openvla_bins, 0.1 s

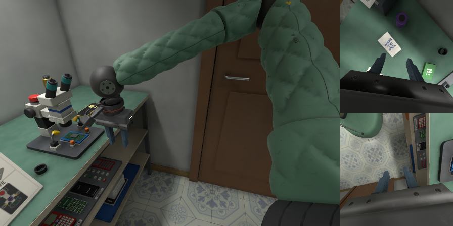R -171 95 548, -1 86 51, -96 -15 23, 40. L -776 270 199, -26 87 41, -24 -47 85, 57. Base. Camera 1298, 1 -86 -52

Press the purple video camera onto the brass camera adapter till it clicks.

128 128 128 128 128 128 92 111 140 129 129 123 129 131 128 128 128
